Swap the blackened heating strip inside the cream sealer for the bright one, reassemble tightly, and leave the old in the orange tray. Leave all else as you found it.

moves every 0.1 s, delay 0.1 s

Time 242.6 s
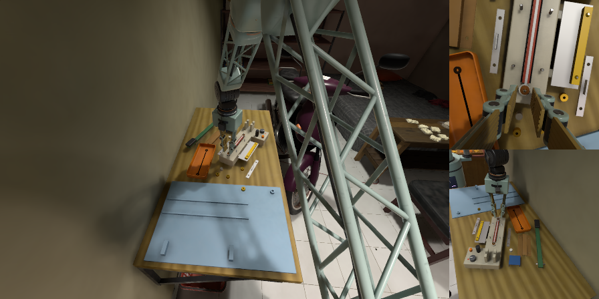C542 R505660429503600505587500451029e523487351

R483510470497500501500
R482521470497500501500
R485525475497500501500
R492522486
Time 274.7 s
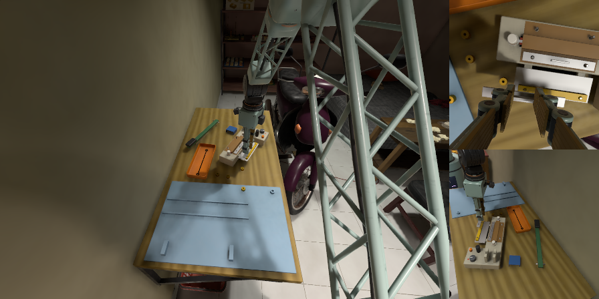C542 R530654430500600499548501588035e541483351

R465497550
R466507549
R469514544
R478517531
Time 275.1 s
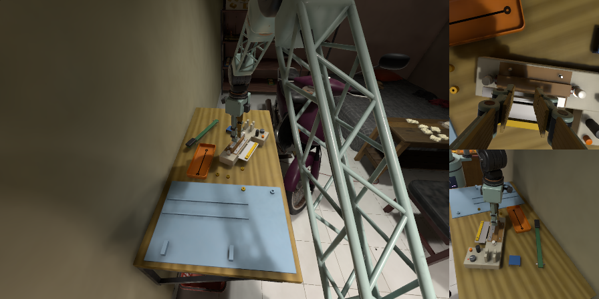C542 R515654450501600498549501587035e533494359

R488516517
R495511507
hold
hold
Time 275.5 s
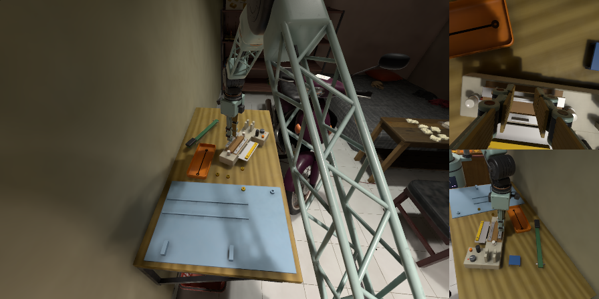C542 R511659457500600500549500587035e529502366

hold
R500503500
R500507500
R500509500
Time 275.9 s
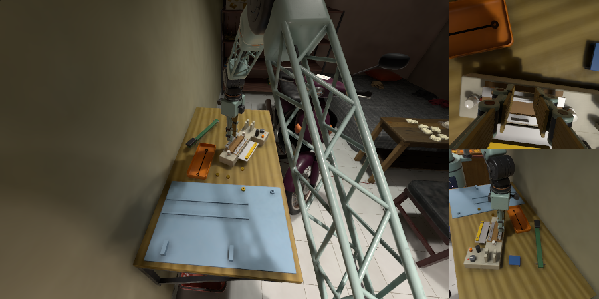C542 R511660457500600500549500587035e529502366

R500509500
R500508500
R500507500
R500506500
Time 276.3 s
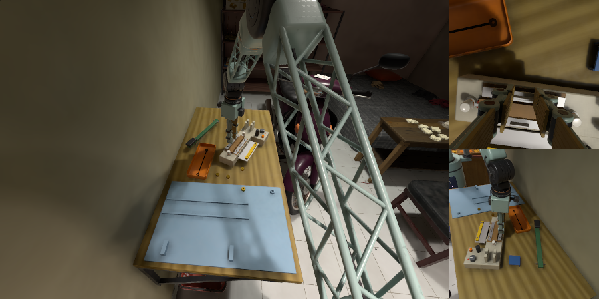C542 R511664457500600500549500587035e529504367

R500505500
R500504500
R500502499500500500511
R500501499
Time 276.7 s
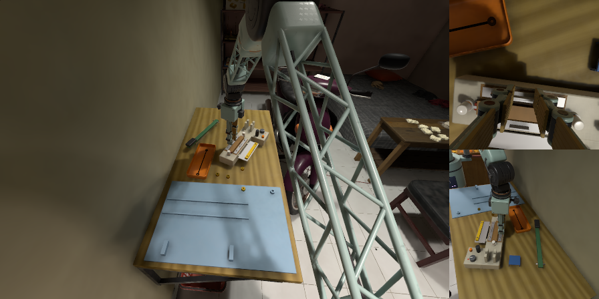C542 R511666457500600500549500587035e529505368

hold
hold
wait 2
R500494500
R500487498500499500484
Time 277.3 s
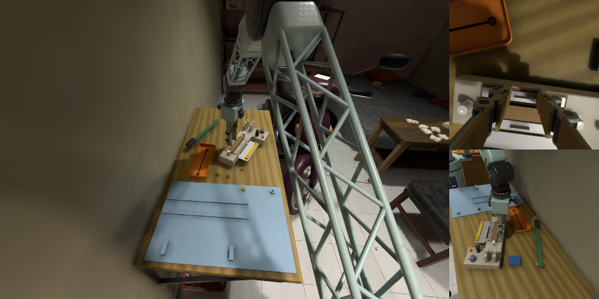C542 R511666457500600500549500587046e529505368

R499479487500493500500
R497476473500486500500
R495480457500482500500
R494487446499481500500
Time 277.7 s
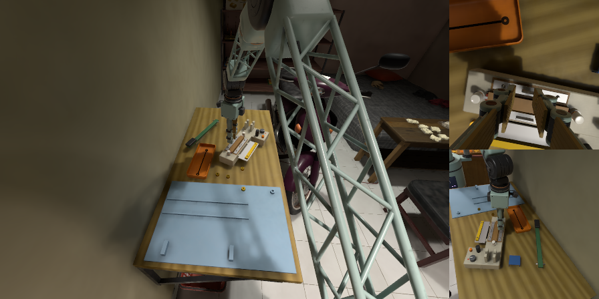C542 R510659451500600501540499592030e529498362

R493496440499480500500
R493501439498479500500
R493508440498479499500
R494515443498479499500
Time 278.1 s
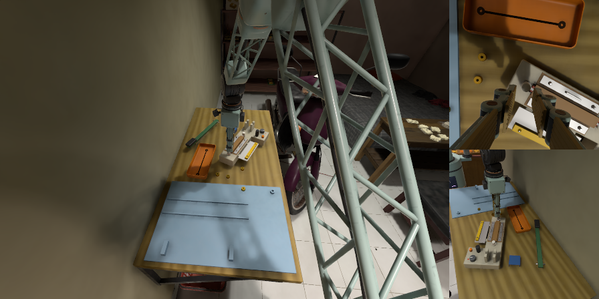C542 R508656427500600502511498599030e527483349

R494524448497479500500
R496531457497480500500
R498531474497482500500
R499523488498484500500
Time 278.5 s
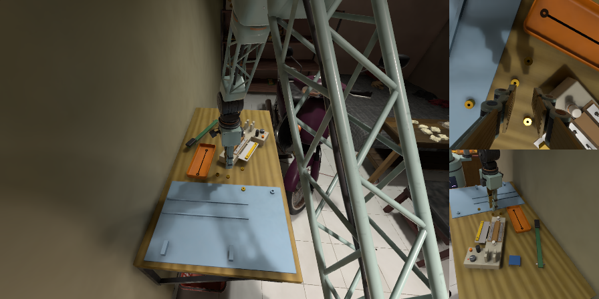C542 R505665405500600502480498598030e523480343

R500512498498490500500
hold
hold
hold
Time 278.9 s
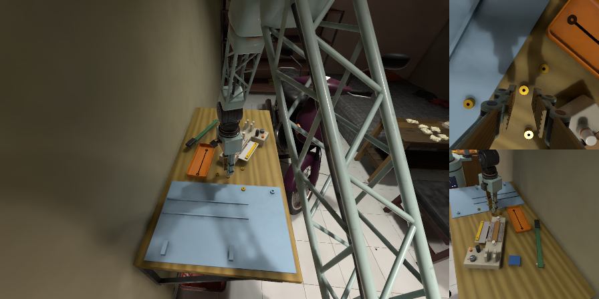C542 R505671402500600500465500594030e522483347

R500508500
R500515499
R499520500
R500518500
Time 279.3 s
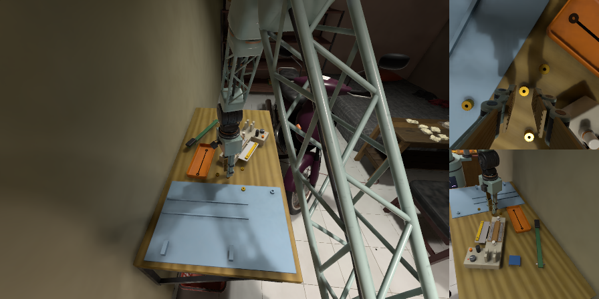C542 R505674402500600499465501594030e521485349

R500513500
R500508500
R500503499
R500502500501500500470
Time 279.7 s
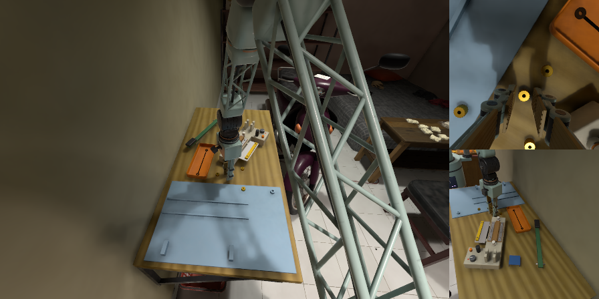C542 R505680402500600499465501594030e520489353

hold
hold
hold
hold
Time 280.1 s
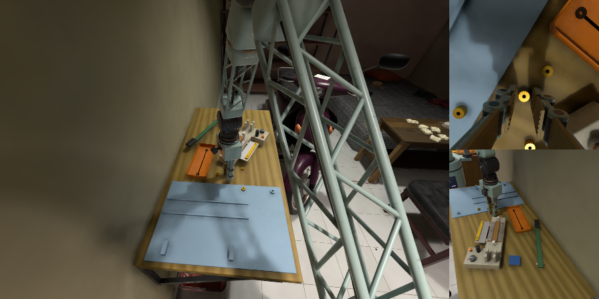C542 R505680402500600500465500594020e520489352

hold
hold
R500496500
R500490501500498500500
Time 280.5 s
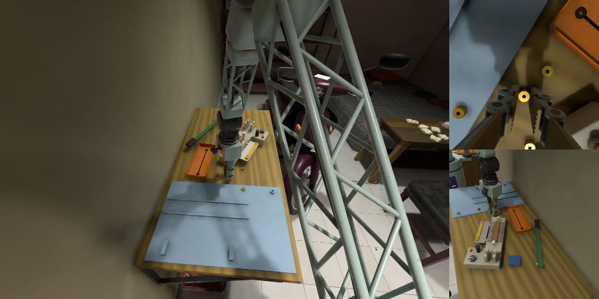C542 R505680402500600500465500594019e520489352

R502476505500491500500
R504464512499483500500
R509458524499478500500
R513461537499477500500
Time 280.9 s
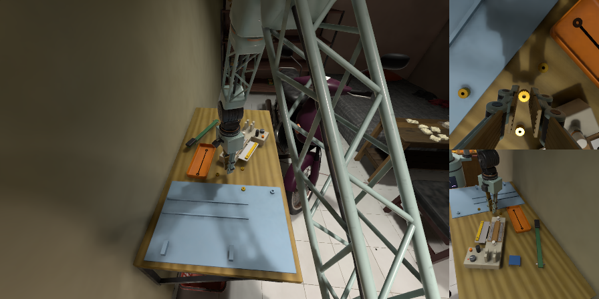C542 R506669405500600500450500586019e522484348

R517468546499476500500
R518477551500474500500
R519489553501474500500
R518500550502476499500
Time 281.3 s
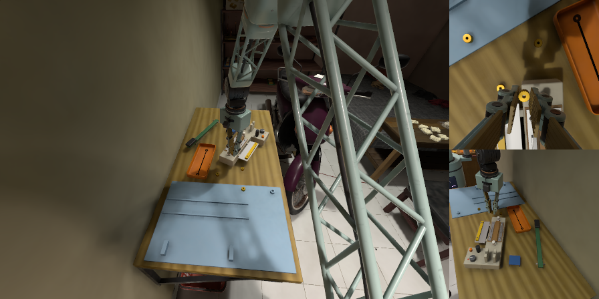C542 R513656425499600498422501562019e530483348

R513510535502478499500
R507514518503480500500
R503510506503488500500
R501504501
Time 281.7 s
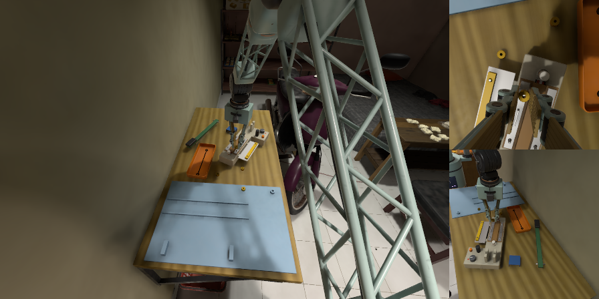C542 R517659437500600499406500535019e533490357

hold
hold
hold
hold
R500503500
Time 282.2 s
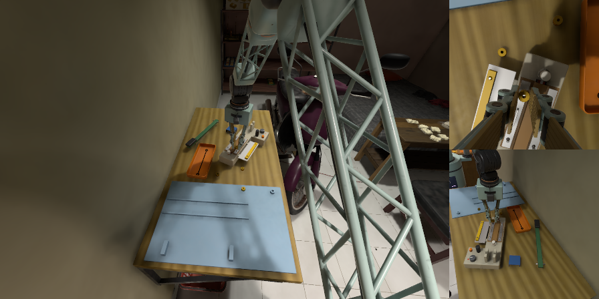C542 R517660437500600500406500534019e533490357

R501506500
R501508500
R500507499
R500506500
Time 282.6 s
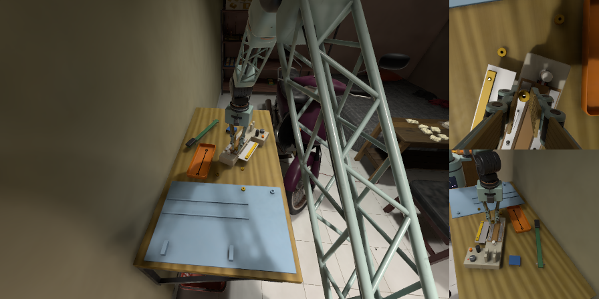C542 R518662437500600499406500534019e533492358

R500505500
R500504500
R500502500501502500500
R500502500500517500500
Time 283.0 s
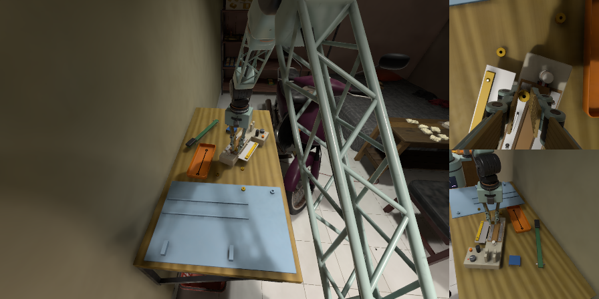C542 R517664437500600500406500535019e532493359

R500502500500533500500
R500502500500540500500
R500502500500542500500
R500502500500542500500
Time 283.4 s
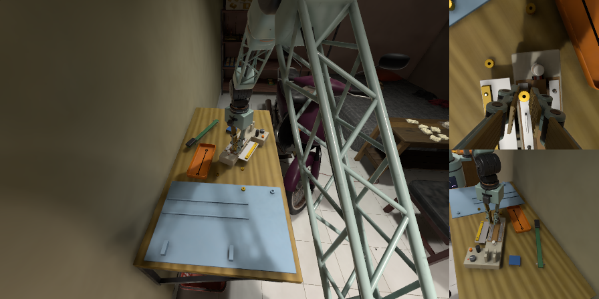C542 R517664437500600500432500573019e532492359

R500502500500542500500
R500502500500542500500
R500502500499542501500
R500502500500542501500
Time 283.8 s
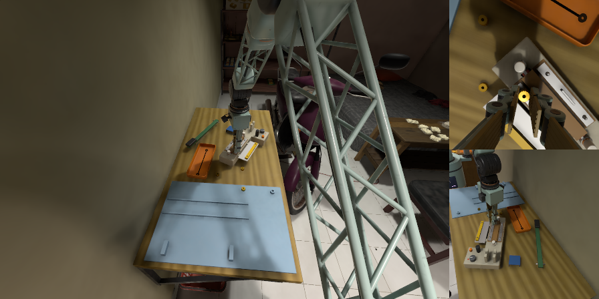C542 R517664437500600500488500599019e532493358

R500502500500543500500
R500502500500542499500
R500502500499542500500
R500502500500542501500
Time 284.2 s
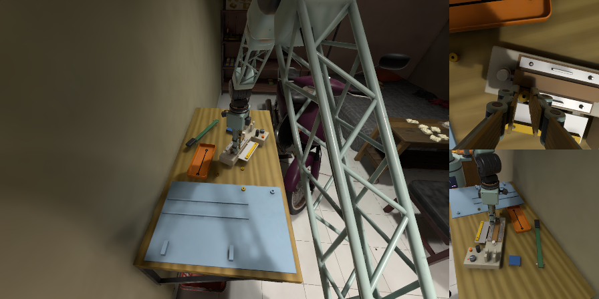C542 R517664437501600500548500588019e532493358

R500502500500542501500
R500502500500542500500
R500501500499543500500
R500501500500543500500
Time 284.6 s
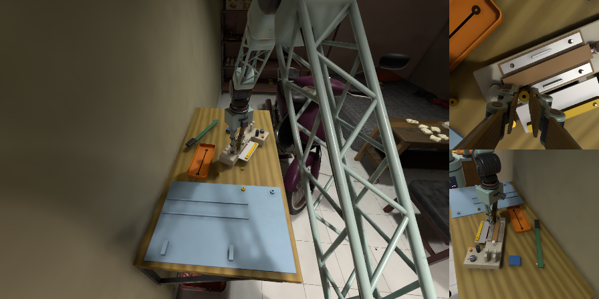C542 R517664437500600500590500543019e532493359

R500501500500542500500
R500501500500542500500
R500501500500542501500
R500501500500542501500
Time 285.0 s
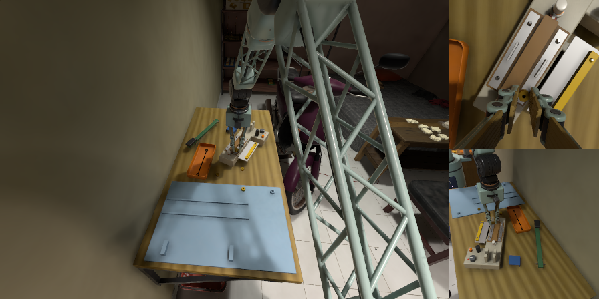C542 R517664437500600500598500482019e532493359

R500501500500541500500
R500501500500541500500
R500501500500542501500
R500501500500542501500
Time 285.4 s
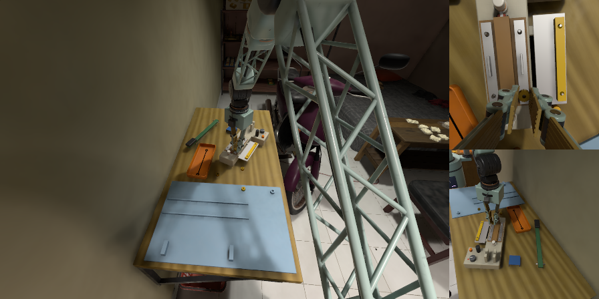C542 R518664437500600500569500428019e532493359

R500501500500542500500
R500501500500541500500
R500501500500541500500
R500501500500542501500
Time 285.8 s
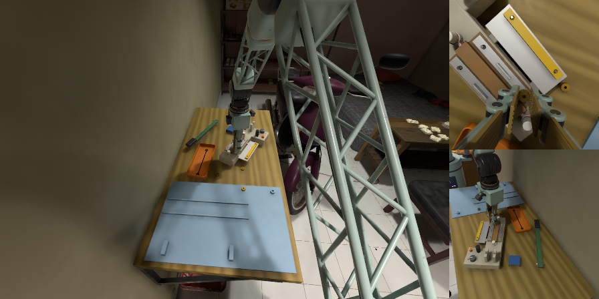C542 R518664437500600500514500401019e532493359

R500501500500542500500
R500501500500541500500
R500501500500541500500
R500501500500542501500
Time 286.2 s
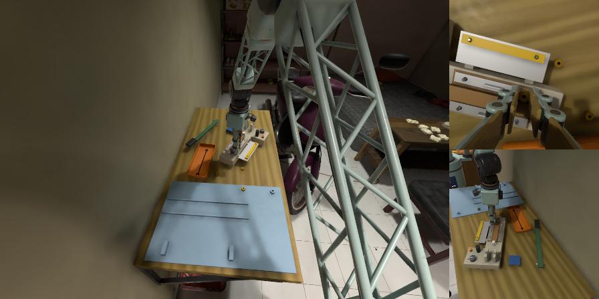C542 R518664437500600500454500411019e532493359

R500501500500534500510
R500501500500517500507
hold
hold
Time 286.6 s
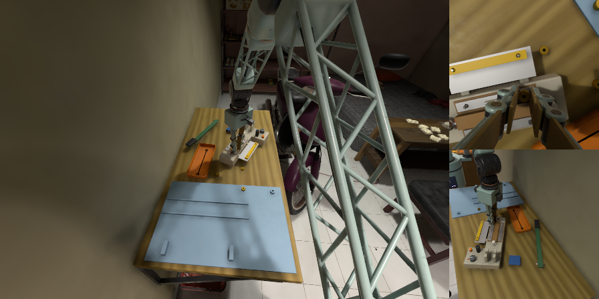C542 R518665437500600500423500436026e532493359

R500500500500492500500
R500500500500476500500
R500500500500463500500
R500500500500459500500
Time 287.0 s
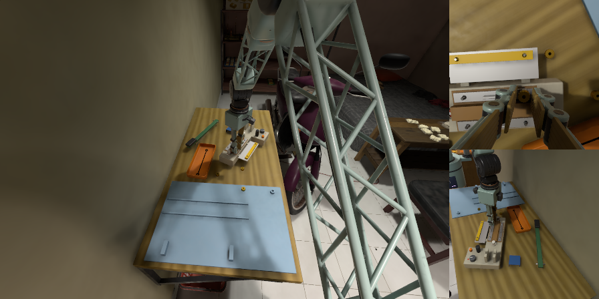C542 R518665437500600500440500420026e532493359

R500500500500458500500
R500500500500458500500
R500500500500458500500
R500499500500459500500
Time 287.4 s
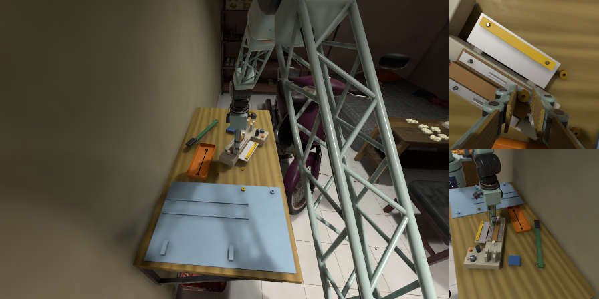C542 R518665437500600500499500400026e532493359

R500499501500459500500
R500500501500458500500
R500501500500458500500
R500500499500459500500
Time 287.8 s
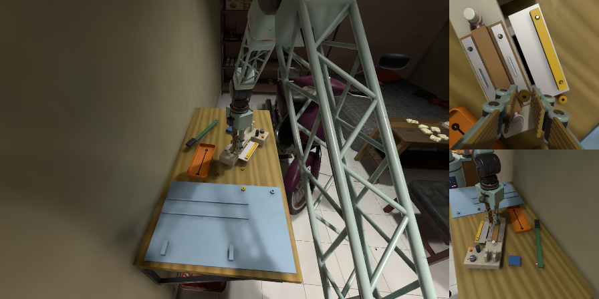C542 R517665437500600500558500418026e532493359

R500499500500459500500
R500500500500458500500
R500500500500458500500
R500500500500459500500
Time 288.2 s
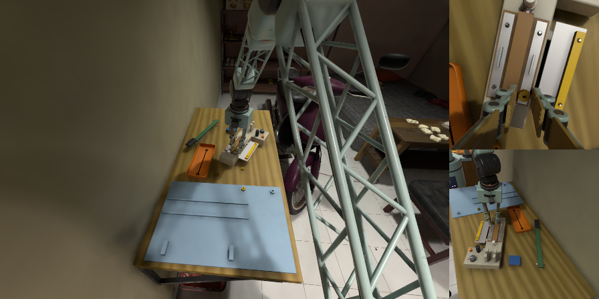C542 R517665437500600500594500467026e532493359

R500500500500459500500
R500500500500458500500
R500500500500458500500
R500500500500459500500
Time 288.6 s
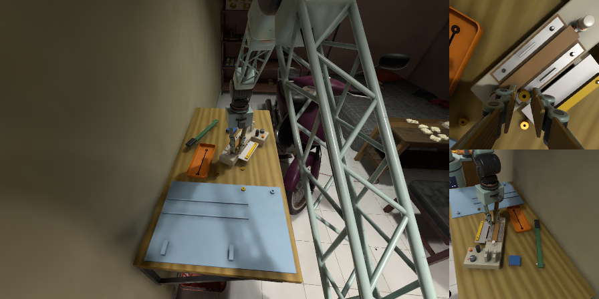C542 R517664437500600500596500529026e532493359

R500500500500459500500
R500499500501458500500
R500500500501458500500
R500500499500459500500
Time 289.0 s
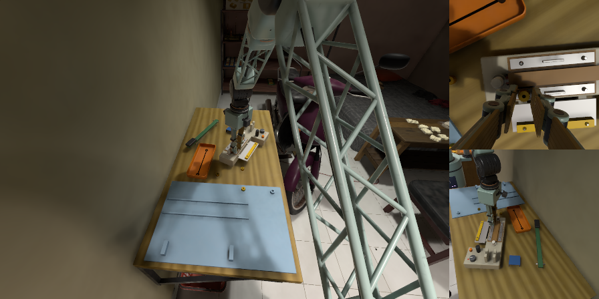C542 R517664437500600500561500579026e532493359

R500500500500459500500
R500500500500459500500
R500500500500458500500
R500500500500458500500
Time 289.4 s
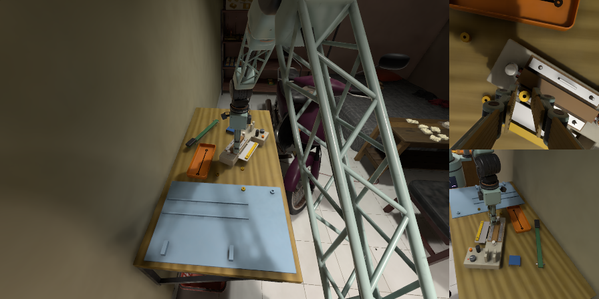C542 R517664437500600500504500600026e532493359

R500499500500459500500
R500500500500459500500
R500500500500458500500
R500500500500458500500
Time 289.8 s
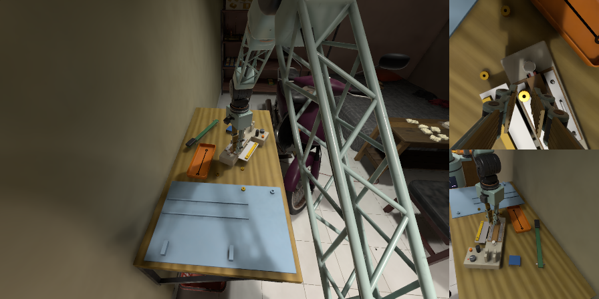C542 R517664437500600500445500583026e532493359

R500499500501459500500
R500500500501460500485
R500500500500472500500
hold
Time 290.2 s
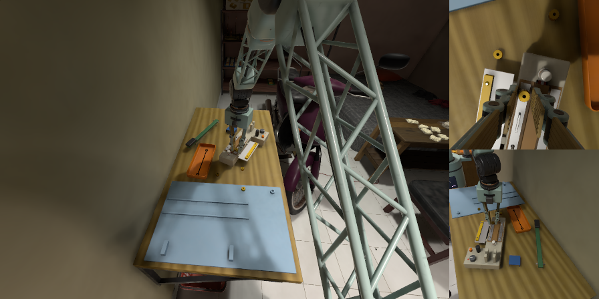C542 R517664437500600500407500538024e532492358

hold
hold
hold
R500500500500517500500
R500500500500534500500
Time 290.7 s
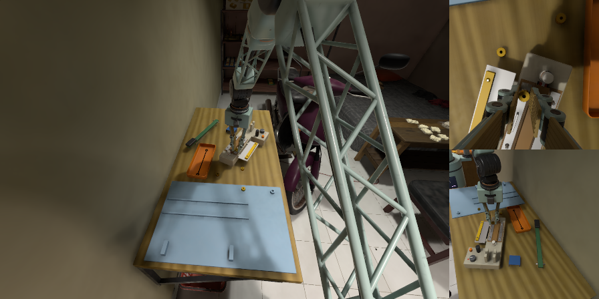C542 R517664437500600500406500534020e532493359

R500500500500541500500
R500500500500542500500
R500500500500542500500
R500500500500542500500
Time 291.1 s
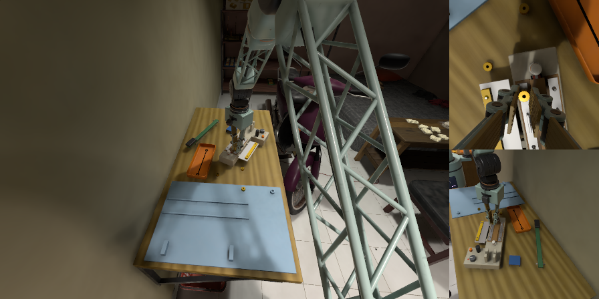C542 R517664437500600500439500579020e532493359

R500500500500541500500
R501500500500541500500
R501500500500542500500
R501500500500542500500
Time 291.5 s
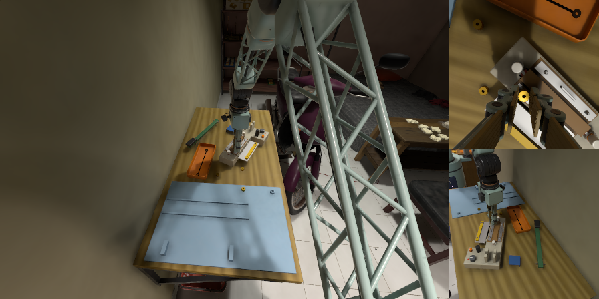C542 R517664437500600500496500600020e532492358

R500500500500541500500
R500500500500541500500
R500500500500542500500
R501500500500542500500
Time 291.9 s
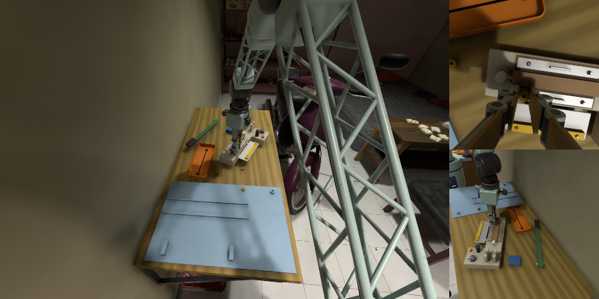C542 R517664437500600500555500584020e532493358

R501500500500541500500
R501500500500541500500
R500500500500542500500
R500500499500542500500
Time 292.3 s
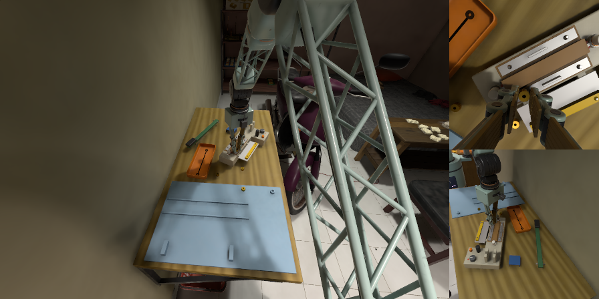C542 R517664437500600500593500536020e532493359

R500500499500541500500
R500500500500541500500
R500500500499542500500
R500500500499542500500
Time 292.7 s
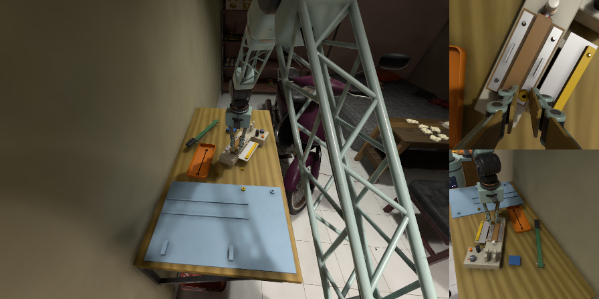C542 R517664437500600500597500474020e532493358

R500500499500541500500
R500500499501541500500
R500500499500542500500
R500500500499542501500
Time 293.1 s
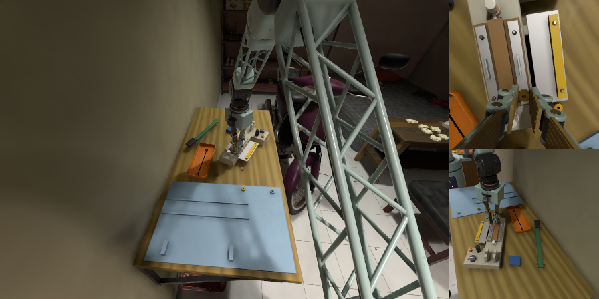C542 R518664437500600501563500423020e532492358

R500500500500541501500
R500500500500541500500
R500500500500542499500
R500500500500542500500
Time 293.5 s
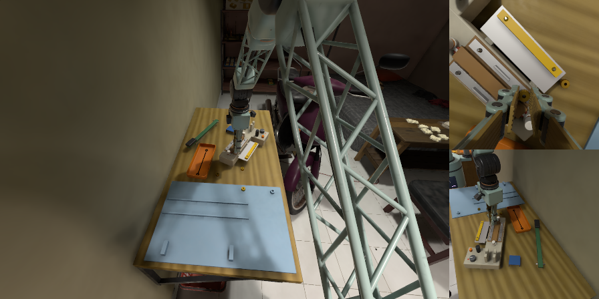C542 R518664437500600500507500400019e532493359

R500500500500541501500
R500500500500541501500
R500500500500542500500
R500500500500534499510
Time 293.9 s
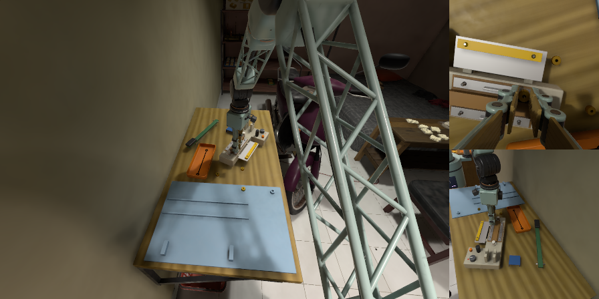C542 R518664437499600500447499415019e533493359

R500500500500517500507
hold
R500500500500500500500
hold
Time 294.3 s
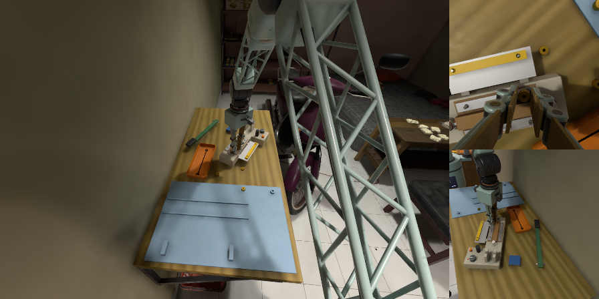C542 R518664437500600500423500436027e532493359

hold
R500500500500492500500
R500500500500476500500
R500500500500463500500
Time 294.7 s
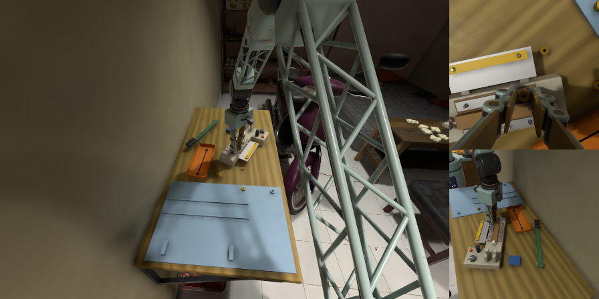C542 R518664437500600500426500432027e532493359

R500500500500458500500
R500500500500458500500
R500500500500459500500
R500500500500459500500
